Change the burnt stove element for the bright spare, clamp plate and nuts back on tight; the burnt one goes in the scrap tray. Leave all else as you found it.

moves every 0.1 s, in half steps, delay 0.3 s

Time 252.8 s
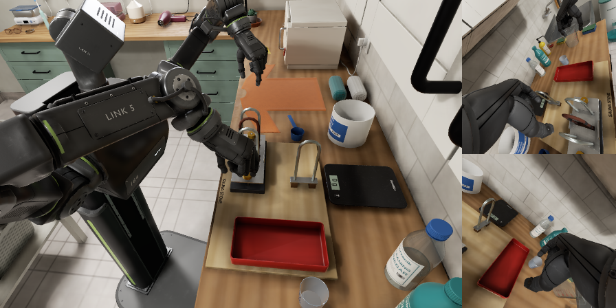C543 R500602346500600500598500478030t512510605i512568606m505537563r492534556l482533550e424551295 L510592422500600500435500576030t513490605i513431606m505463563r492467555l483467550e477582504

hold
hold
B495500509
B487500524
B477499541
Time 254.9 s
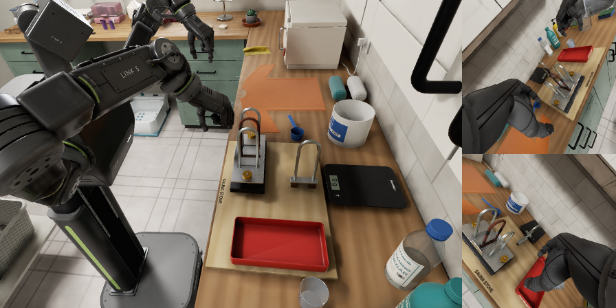C543 R488602382500600500600500509030t512510605i512568606m505537563r492534556l482533550e431551311 L474592458500600500415500553030t513490605i513431606m505463563r492467555l483467550e418582526

hold
hold
E492499
E468497
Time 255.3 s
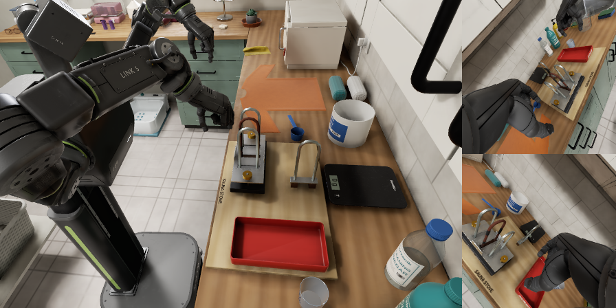C543 R488602382500600500600500509030t512510605i512568606m505537563r492534556l482533550e431551311 L475592458500600500415500553030t513490605i513431606m505463563r492467555l483467550e418582526

E435495
E406493
E392492
E397492
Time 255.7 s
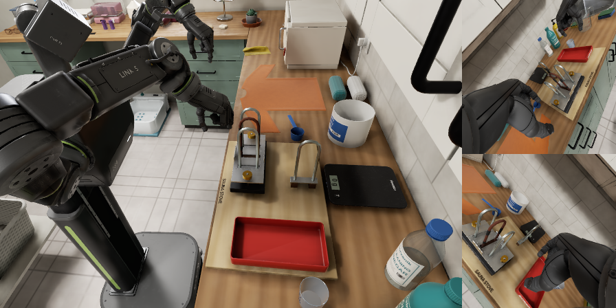C543 R488602382500600500600500509030t512510605i512568606m505537563r492534556l482533550e431551311 L475592458500600500415500553030t513490605i513431606m505463563r492467555l483467550e418582526

E422494
hold
hold
hold
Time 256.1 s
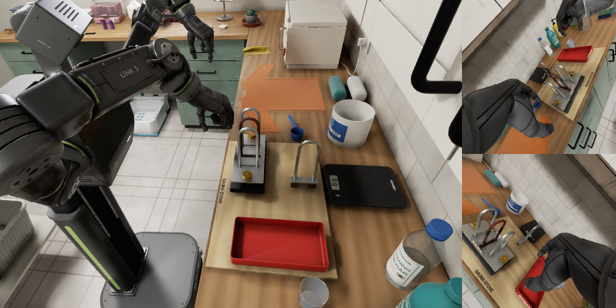C543 R488602382500600500600500509030t512510605i512568606m505537563r492534556l482533550e431551311 L475592458500600500415500553030t513490605i513431606m505463563r492467555l483467550e418582526

hold
hold
hold
hold
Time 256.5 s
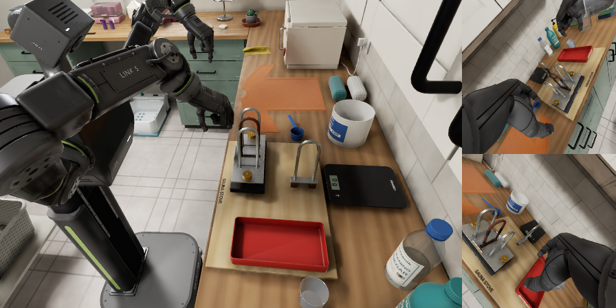C543 R488602382500600500600500509030t512510605i512568606m505537563r492534556l482533550e431551311 L475592458500600500415500553030t513490605i513431606m505463563r492467555l483467550e418582526

R504514502500502500500t500505500i500495500 L512518493500496500500t500495500i500505500
R510532505500504500500 L525538488500490500500e520508499
R521554513500508500500t500505500i500495500 L547564481500484500500e528506496
R529570516500510500500t500505500i500496500 L561582476500478500500t500496500i500505500
R533582520500512500500t501511498i501488498m500500499r500500499l500500499 L569596474500476500500t500495499i500506499m500500499
R533588520500514498500t500502500i500498500m500500499 L570600472500474498500t501480495i502521494m500500498r500499498l500500499
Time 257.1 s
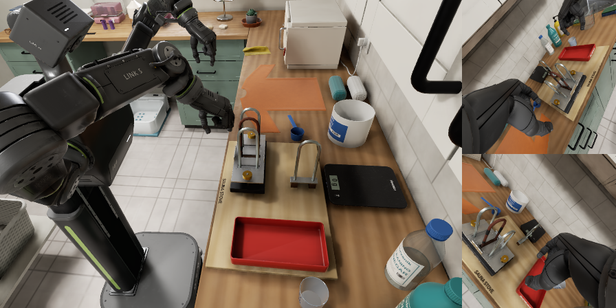C543 R490606383500600500600500506024t513514605i513564606m505537563r492534556l482533550e434552313 L479597456499600500413500549024t513486605i513436606m505463563r492467555l483467550e421583525

R533592520500514498500m501500500e553516553 L570602472500474498500t500498499i500503499m501500500r500499500l499500500
R535592520500514498500m500500501e555520555 L570602472500474498500t500504501i499495501m500500501r500500501l500500501
R535592520502514500500r500500501l500500501e555526555 L572602472500474498500m500500501l500500501e570496466
R533590522502514500500 L572602472500474498500
